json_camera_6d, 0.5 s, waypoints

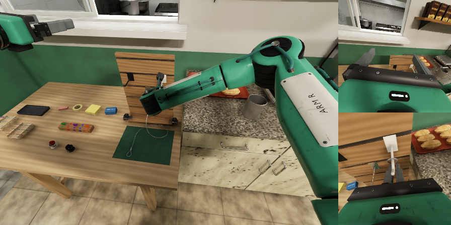R -39 -104 708, 11 -34 94, 99 9 -8, 8. L -314 -239 372, 30 -61 74, 95 23 -19, 110. Camera 677, 0 -72 -69
{"right": {"position": [-0.039, -0.104, 0.708], "rotation": [0.055, -0.937, -0.344, 0.993, 0.088, -0.082], "gripper": 0.008}, "left": {"position": [-0.314, -0.239, 0.372], "rotation": [0.052, -0.761, -0.647, 0.954, 0.229, -0.193], "gripper": 0.110}}

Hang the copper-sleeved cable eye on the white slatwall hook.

{"right": {"position": [-0.039, -0.104, 0.708], "rotation": [0.054, -0.937, -0.345, 0.993, 0.088, -0.082], "gripper": 0.044}, "left": {"position": [-0.314, -0.239, 0.372], "rotation": [0.053, -0.760, -0.648, 0.954, 0.230, -0.192], "gripper": 0.110}}
